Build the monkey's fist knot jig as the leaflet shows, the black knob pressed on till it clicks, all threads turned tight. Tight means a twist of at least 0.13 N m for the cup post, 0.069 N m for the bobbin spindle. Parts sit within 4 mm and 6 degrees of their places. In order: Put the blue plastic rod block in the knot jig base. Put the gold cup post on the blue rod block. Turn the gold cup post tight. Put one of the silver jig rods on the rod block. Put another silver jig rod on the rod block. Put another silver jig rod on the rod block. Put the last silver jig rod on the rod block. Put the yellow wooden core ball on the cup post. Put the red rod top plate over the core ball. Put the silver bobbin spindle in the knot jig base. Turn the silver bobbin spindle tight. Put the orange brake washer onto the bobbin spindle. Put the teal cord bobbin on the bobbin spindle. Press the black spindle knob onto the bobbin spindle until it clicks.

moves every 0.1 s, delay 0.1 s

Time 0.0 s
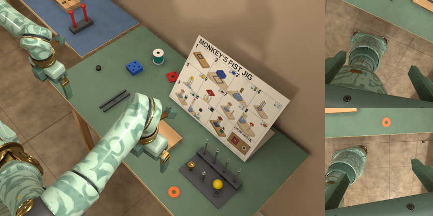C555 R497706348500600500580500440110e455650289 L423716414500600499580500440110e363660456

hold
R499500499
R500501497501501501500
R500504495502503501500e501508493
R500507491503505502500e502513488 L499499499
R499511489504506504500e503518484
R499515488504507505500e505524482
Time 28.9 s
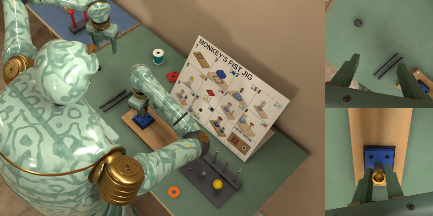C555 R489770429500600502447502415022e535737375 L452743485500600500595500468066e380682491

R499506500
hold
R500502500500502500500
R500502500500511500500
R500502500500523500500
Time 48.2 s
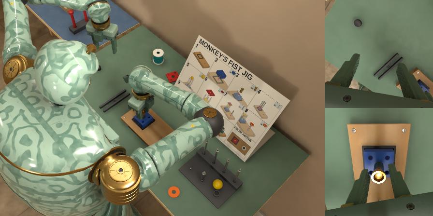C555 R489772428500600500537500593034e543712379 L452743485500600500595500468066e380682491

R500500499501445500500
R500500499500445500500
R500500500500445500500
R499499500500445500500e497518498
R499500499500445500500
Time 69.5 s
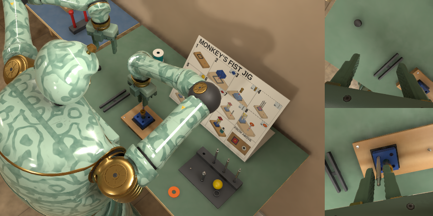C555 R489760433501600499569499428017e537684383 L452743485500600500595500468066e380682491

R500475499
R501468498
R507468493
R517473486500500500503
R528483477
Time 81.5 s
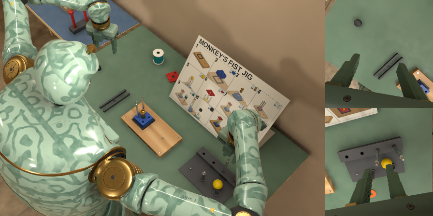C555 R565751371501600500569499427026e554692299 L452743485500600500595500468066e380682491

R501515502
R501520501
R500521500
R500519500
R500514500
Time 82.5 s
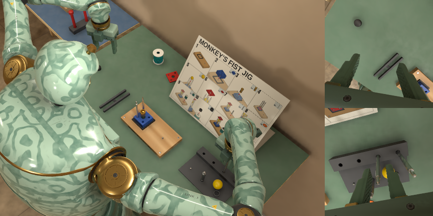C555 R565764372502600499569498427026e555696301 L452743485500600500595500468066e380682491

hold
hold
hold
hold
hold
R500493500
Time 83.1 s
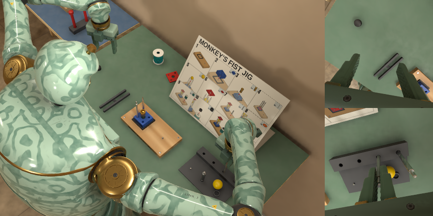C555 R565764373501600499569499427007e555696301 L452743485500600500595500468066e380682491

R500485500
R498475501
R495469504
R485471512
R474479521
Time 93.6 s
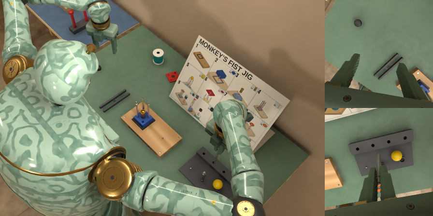C555 R551748380502600499569498427007e557687309 L452743485500600500595500468066e380681491

R454497533
R455497533
R455498533
R454498533
R454497534
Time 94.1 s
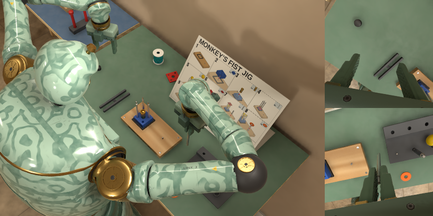C555 R526747396502600499569498427007e557679335 L452743485500600500595500468066e380681491

R454497534
R454497534
R455498533
R456498533501500500500
R459503530
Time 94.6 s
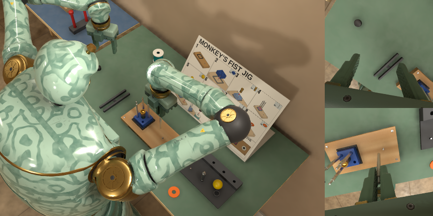C555 R502746413502600499569498427007e547673364 L452743485500600500595500468066e380681491

R465509525
R478513516
R491513507
R498509502
hold
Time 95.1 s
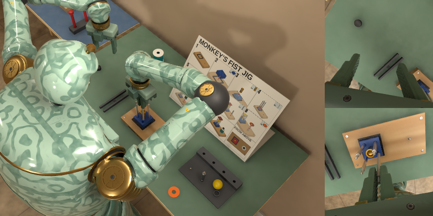C555 R489751422502600499569498428007e541675375 L452743485500600500595500468066e380681491

hold
R499499500
hold
R499503499
R498506499
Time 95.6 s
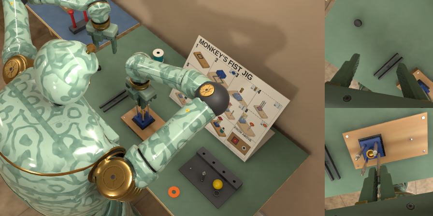C555 R489752422501600500569499428007e541676376 L452743485500600500595500468066e380681491

R498507499
R499507499
R500508499
R501508500
R500511500
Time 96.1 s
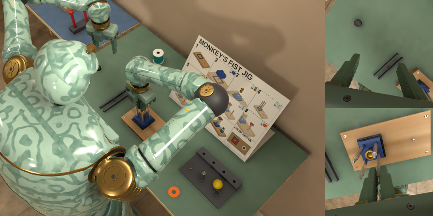C555 R489756422501600500569499428007e541678377 L452743485500600500595500468066e380681491

R500513500
R500511500
R500506499
R500503499
hold
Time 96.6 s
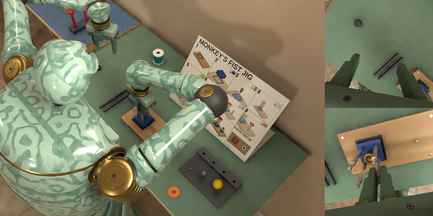C555 R489761422501600500569499428007e541681378 L452743485500600500595500468066e380681491

hold
R500502499500501500510
hold
hold
hold
R500498500
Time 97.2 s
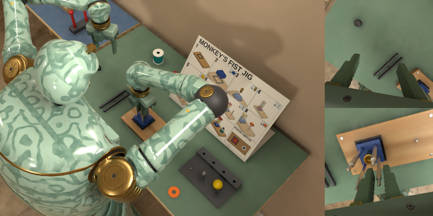C555 R489761422501600500568499427017e541681378 L452743485500600500595500468066e380681491

R500493500
R500485500
R500475499
R501468498500500501503
R507471493e505485484
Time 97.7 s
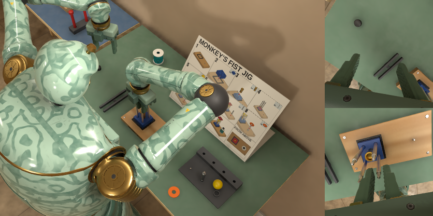C555 R489753422501600500568499427017e541675375 L452743485500600500595500468066e380681491

R515479485500501500503e511490477
R525493475500503500500e518499469
R534505468500504500505
R538512464499504500500
R539514463499504500504
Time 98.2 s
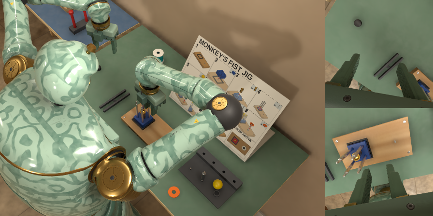C555 R502748411501600501565500424028e551675356 L452743485500600500595500468066e380682491

R539515462499504499500
R539515462500505499504
R539514462500505499500
R539515462499504500505
R539515462499504500500
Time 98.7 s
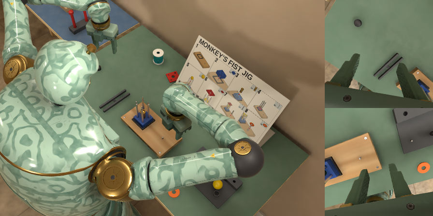C555 R523756391501600501559500419041e559684327 L452743485500600500595500468066e380682491

R539515462499505499504
R539515462499505499500
R539515462500504499504
R539515462500504499500
R538515463499504499503
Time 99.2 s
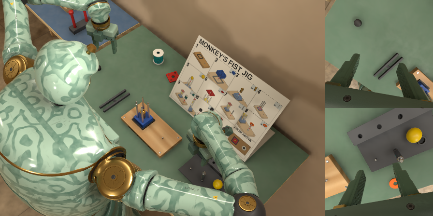C555 R544763372501600501552501415049e554695298 L452743485500600500595500468066e380682491

R534518468499504499500
R527522473499503500500
R517521483499502499500
R508516492
R502508498
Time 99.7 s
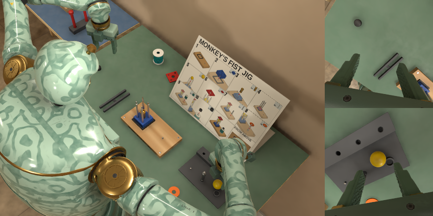C555 R558773359501600500548500412052e549700289 L452743485500600500595500468066e380682491

hold
R500500500
hold
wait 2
R500504502
R500510505
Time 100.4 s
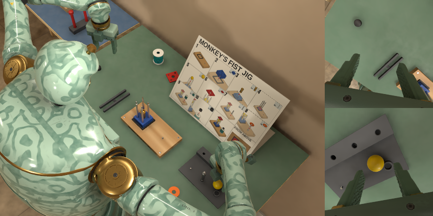C555 R559775359501600500548499412052e550700290 L452743485500600500595500468066e380682491

R500517504
R500521502501500500500
R500517500
R500511499
hold
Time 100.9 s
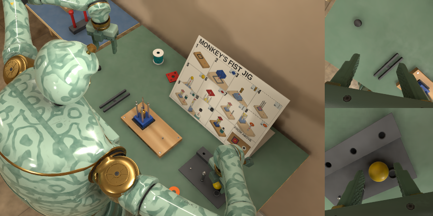C555 R559784361501600501548500412052e551702293 L452743485500600500595500468066e380682491

R499501500
hold
R500500500500500500460
R500500500500500500460
R500500500500500500460
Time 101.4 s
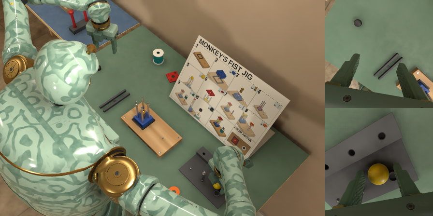C555 R559785361501600501548500412034e551702293 L452743485500600500595500468066e380682491

R500499500500500500490
R500499500500500500490
R500499500500500500490
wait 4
R499494500
R499486500
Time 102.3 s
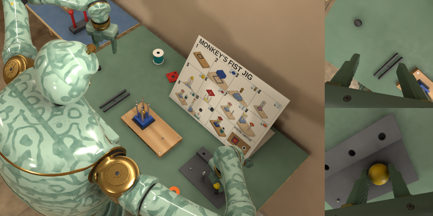C555 R559784361501600501548500412034e551702293 L452743485500600500595500468066e380682491

R499477500
R500470500
R500466500
R499465500
R499465500
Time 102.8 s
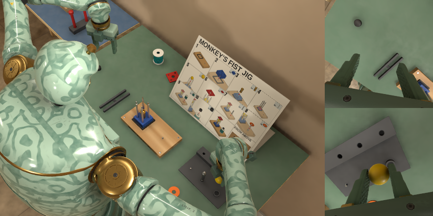C555 R559768361501600501547500412034e549699289 L452743485500600500595500468066e380682491

R499464501
R496464504500499501500e501489501
R492465508e502486506 Le500499500
R486468515500498500500e505483514
R479472522500498500500
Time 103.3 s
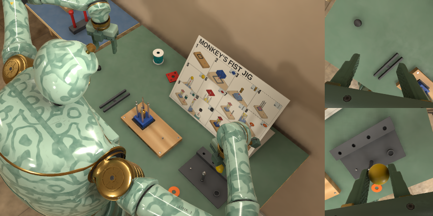C555 R555749364501600501549500413034e550693291 L452743485500600500595500468066e380682492

R473478528500497500500
R468485532500496501500
R465491534500496501500
R464495536500496501500
R463497538501496500500
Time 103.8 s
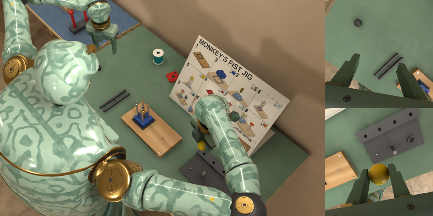C555 R538742381501600500554499416034e556682310 L452743485500600500595500468066e380682492

R462498538501496500500
R462498538501496501500
R462498538501496501500
R462498538501496501500
R462498538501496501500
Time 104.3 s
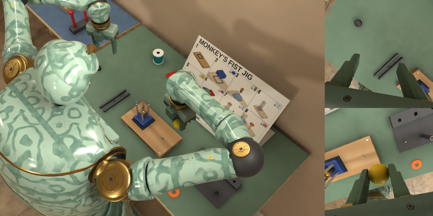C555 R518741400502600500560499420034e555673339 L452743485500600500595500468066e380682492

R463498538501495501500
R463498538501495500500
R462498538501496500500
R463499537501496501500
R467505533501496501500
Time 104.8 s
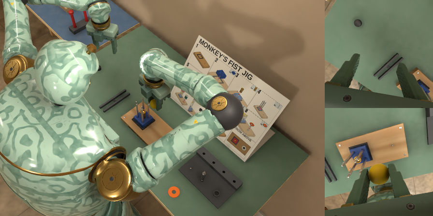C555 R497741420502600500567499425034e544669366 L452743485500600500595500468066e380682492

R473510527501497500500e484511533
R484513517e491513522
R493513508e497509510
R498508502
hold
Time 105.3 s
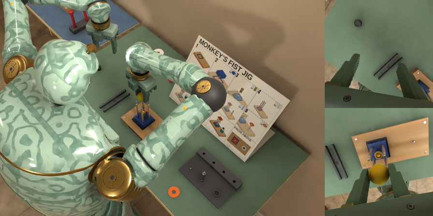C555 R489746427502600500569499427034e538673377 L452743485500600500595500468066e380682492

hold
hold
R500504500500499500500
R499509500
R499510500
R499509499
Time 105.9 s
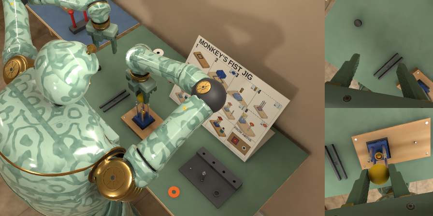C555 R489749428501600500569499428034e539675378 L452743485500600500595500468066e380682492

R499509499
R500509499
R500512500
R500516500
R500520499
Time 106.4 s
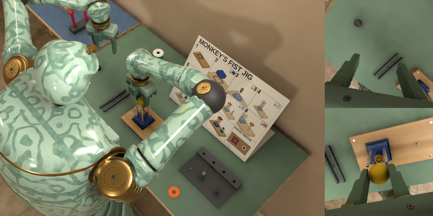C555 R489755428501600500569499428034e539679379 L452743485500600500595500468066e380682492

R500522499
R500521499
R500518500
R501512500
R500507500
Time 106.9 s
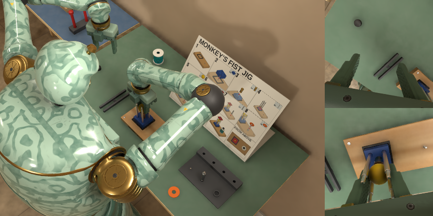C555 R489765428501600500569500428034e539685381 L452743485500600500595500468066e380682492

R500503499
hold
hold
R500502499499500500510 L501493500500499500500
R500501499499500500509 L502488500500497500500e502491498
